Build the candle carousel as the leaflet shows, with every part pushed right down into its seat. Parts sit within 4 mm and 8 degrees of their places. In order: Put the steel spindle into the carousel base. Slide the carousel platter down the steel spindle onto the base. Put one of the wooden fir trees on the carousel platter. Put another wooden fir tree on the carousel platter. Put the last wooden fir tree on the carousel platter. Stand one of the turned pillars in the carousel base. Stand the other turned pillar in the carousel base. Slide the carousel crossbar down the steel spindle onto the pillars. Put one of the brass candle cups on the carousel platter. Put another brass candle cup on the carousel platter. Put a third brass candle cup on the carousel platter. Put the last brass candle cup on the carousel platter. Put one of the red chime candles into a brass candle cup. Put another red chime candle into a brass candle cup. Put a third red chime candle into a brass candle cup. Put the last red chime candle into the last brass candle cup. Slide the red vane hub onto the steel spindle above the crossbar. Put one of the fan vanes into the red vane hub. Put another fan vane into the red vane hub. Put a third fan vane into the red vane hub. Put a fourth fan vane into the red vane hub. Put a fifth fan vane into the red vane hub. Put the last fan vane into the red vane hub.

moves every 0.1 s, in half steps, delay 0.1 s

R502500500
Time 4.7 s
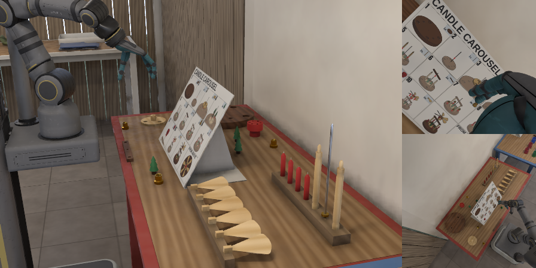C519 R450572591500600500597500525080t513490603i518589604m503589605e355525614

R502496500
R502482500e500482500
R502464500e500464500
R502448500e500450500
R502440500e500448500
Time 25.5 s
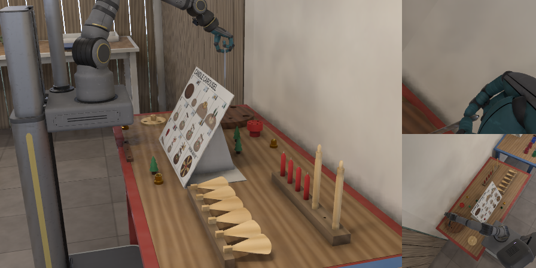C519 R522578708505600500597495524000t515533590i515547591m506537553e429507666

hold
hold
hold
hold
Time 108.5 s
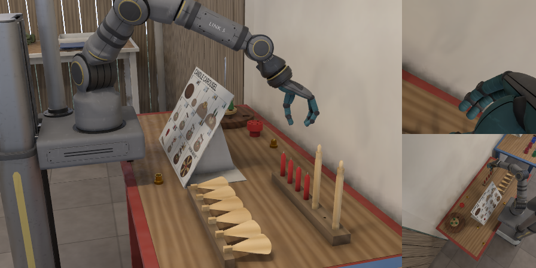C519 R562590523500600500599500484026t513520604i520559605m505559605e462517531

R523498392500522500500
R517502419500516500500
R511504446498510500500
R507502475
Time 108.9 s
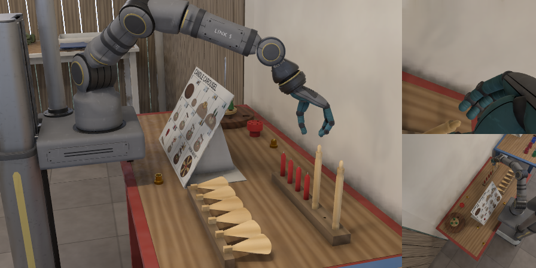C519 R566590507500600501596501473026t513520604i520559605m505559605e466523527

R503500490
hold
hold
hold
R504506501
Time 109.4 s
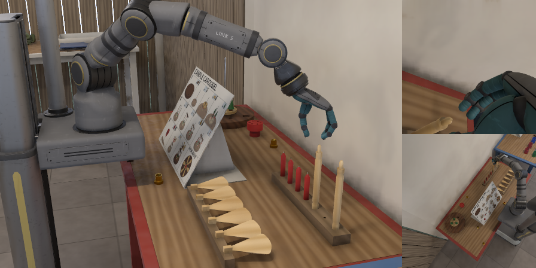C519 R566590505500600500596500472026t513520604i520559605m505559605e466524527

R510512501
R514524500
R518532498
R512544498
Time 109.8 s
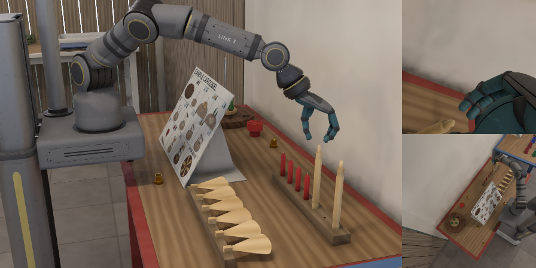C519 R568594505500600500596500472026t513520604i520559605m505559605e469527527

R508550499t500503500i500498500m500498500
R502552502i500499500m500499500
R500550502t501508498i500497499m500497499
R500538500t499500500i501500500m500500501
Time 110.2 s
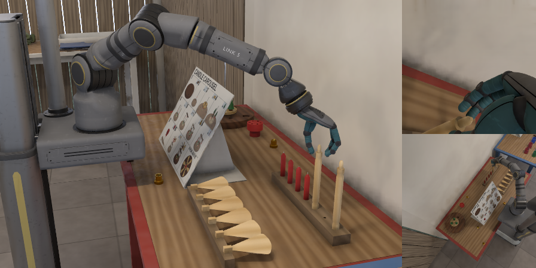C519 R569603505500600500596500472021t513523604i520557605m505558605e471530526

R500528500t500505499i500498500m500498500
Rt499498501i500500501m500500501
Rt500502500i499499500m500498500
Rt500497501i500499500m500499500
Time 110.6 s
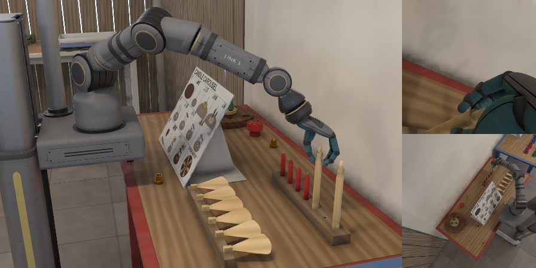C519 R569607505500600500596500472019t513525604i520556605m505557605e472532526

Rt500501500i500497500m500497500
R500500500t500503500i500496500m500495500
Rt500504500i500495500
Rt500504500i500495500m500495500
Rt500504500i500495500m500495500
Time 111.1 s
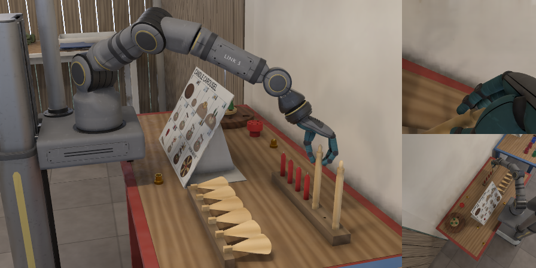C519 R569607505500600500596500472012t513527604i520552605m505552605e472532526

Rt500499500i500500499m500495500
Rt500505499i500498499m500498499
Rt501512496i499495498m500497497
Rt501513496
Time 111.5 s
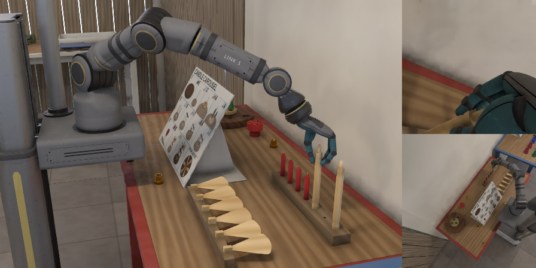C519 R569607505500600500596500472010t513527605i520550605m505549606e472532526

Rm500496498
Ri499494498m500495498
Rm500494498
Rt501511496i499493498
hold
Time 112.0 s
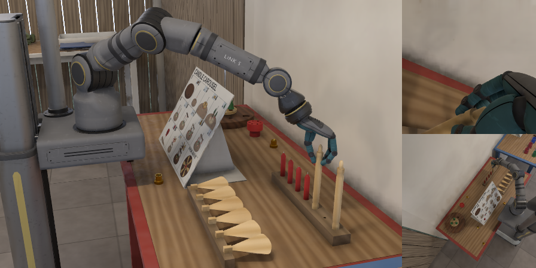C519 R569607505500600500596500472008t513529604i520550605m505550605e472532526

R500496500t501512496
R500486500
R500470500t501513496
R500446502m499494497
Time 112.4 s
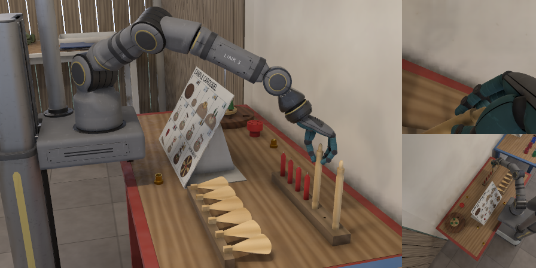C519 R569605505500600500596500472008t513529604i521550605m505550605e471531526

R499424506i498493498
R496402517m500493497e477464507
R494388533t502513495
R492390556t502514495i498492497
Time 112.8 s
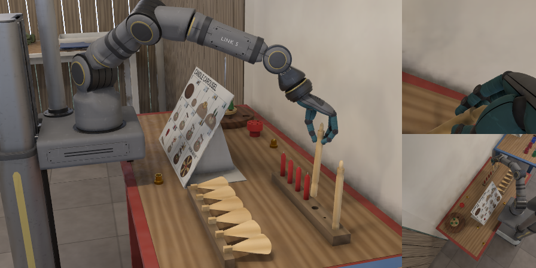C519 R568588508500600500596500472008t513529604i520550606m505549605e468525528

R491398578i498491497
R485416599500496500500
R483432611500494500500
R480448620502492500500
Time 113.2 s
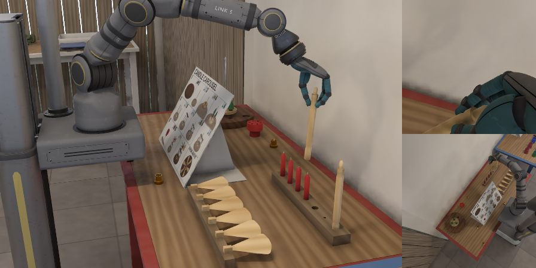C519 R566572524501600500596499474008t513529604i520550606m506549605e462514536

R479460624502488502500
R475472625500484502500
R473482627500482502500
R469492627500482500500
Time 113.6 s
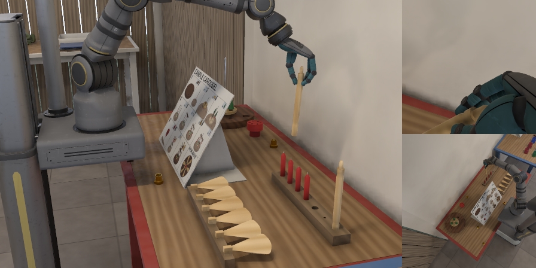C519 R561566547500600500598500482008t513529604i520550606m506549605e458507545

R467500628500482500500e478480533
R465508626500480500500
R465514626500480502500
R465520624500478502500
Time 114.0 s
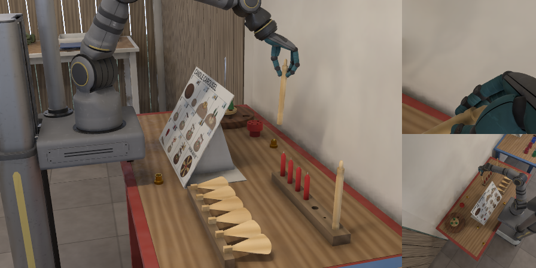C519 R555567570500600500600499494008t513529604i520550606m506549605e454504551

R465524624500478500500
R464528622502478500500
R466528622502478500500
R466530622502476500500
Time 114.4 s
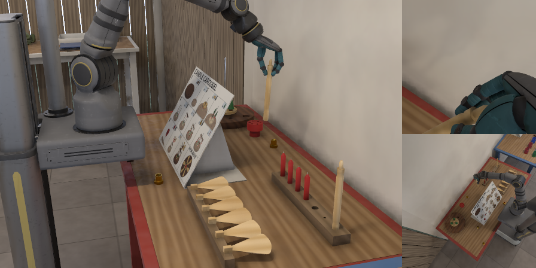C519 R548572593501600500600500508008t513529604i520550606m506549605e454503557

R469532623500476500500e525510523
R471534623500476500500
R473532623500476500500
R473532625500476500500
